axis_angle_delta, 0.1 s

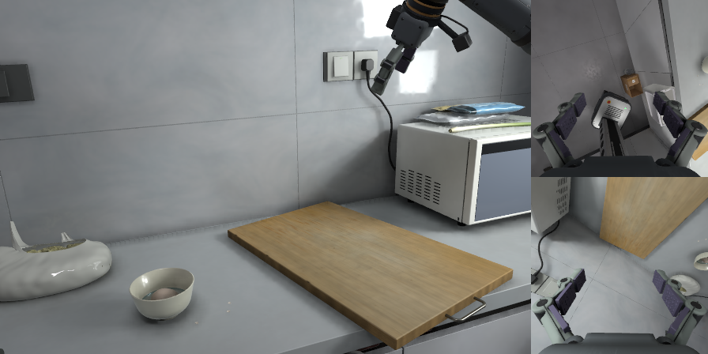R 392 -500 420, 42 -37 -83, 22 93 -30, 106. L 420 332 294, 32 -9 -94, 45 -86 23, 106. Camera 245 352 464, 44 -86 -27, -90 -44 -5

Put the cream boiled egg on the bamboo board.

right position: 1.4 -0.6 -0.2; rotation: 0.57 -0.58 -0.58 6.9
left position: 0.0 0.0 0.0; rotation: -0.56 -0.82 0.05 0.1
